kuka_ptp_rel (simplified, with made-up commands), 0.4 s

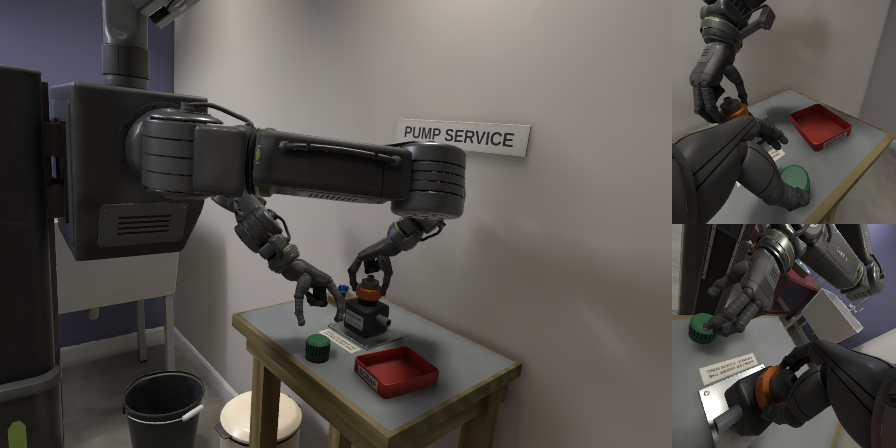R joints 89 36 -106 81 130 -68 -88, 497 -118 102, 0 -1 -100, -51 86 -1, 46, tips 14 11 105, 21 69 105, 5 70 105, -8 34 48, -18 34 43. L joints 68 12 -102 120 18 -70 118, 348 -149 79, -11 -49 -86, -98 21 0, 62, tips 13 -2 104, 20 -76 106, 5 -77 105, -8 -34 56, -18 -33 50. Torso joints 736. Camera -112 -748 421, 61 76 -21, 79 -61 9

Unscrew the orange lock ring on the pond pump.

R: PTP_REL {A1 2.08, A2 -1.57, A3 -3.66, A4 -1.08, A5 2.79, A6 -0.65, A7 -4.45}
R: GRIP(31.3)
L: PTP_REL {A1 -0.14, A2 -0.02, A3 -0.13, A4 0.08, A5 -0.30, A6 -0.11, A7 0.11}
L: GRIP(62.0)
SET_torso({t1 1.2})
